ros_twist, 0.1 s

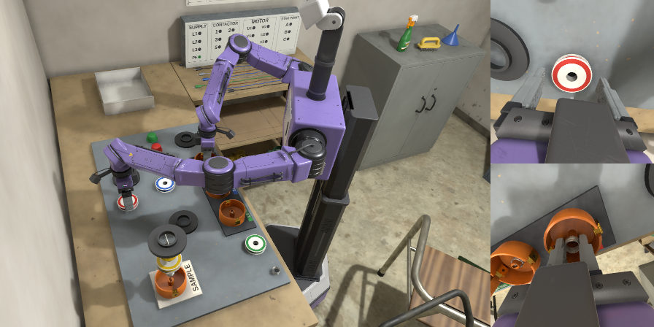R 416 51 69, 0 0 -100, 20 -98 0, 24. L 661 281 50, 0 0 -100, -43 90 0, 86. Base. Camera 268 1139 1078, 0 -73 -68, -99 -8 9

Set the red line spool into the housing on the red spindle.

right_twist: {linear: {x: 0.011, y: -0.004, z: -0.020}, angular: {x: 0.00, y: 0.00, z: 0.00}}
right_gripper: {position: 0.000}
left_twist: {linear: {x: -0.007, y: 0.005, z: -0.031}, angular: {x: 0.00, y: 0.00, z: 0.00}}
left_gripper: {position: 0.086}
cmd_vel: {linear: {x: 0.000, y: 0.000}, angular: {z: 0.00}}
